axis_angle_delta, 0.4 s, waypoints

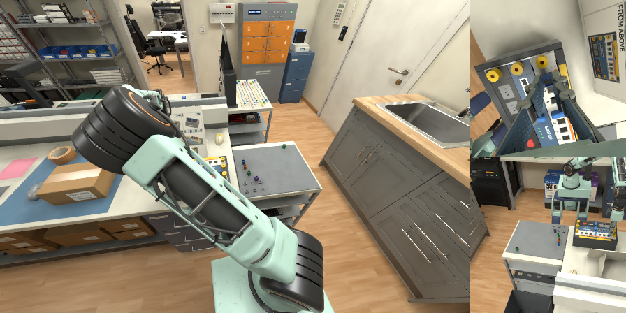R 529 276 150, 0 0 -100, 100 -7 0, 16. Base. Camera -2 118 677, 67 -14 -72, -21 -98 0

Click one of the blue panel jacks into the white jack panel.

position: -0.1 -0.2 -0.2; rotation: 0.50 -0.34 -0.79 0.1; gripper: 0.0
base: 0.0 0.0 0.0
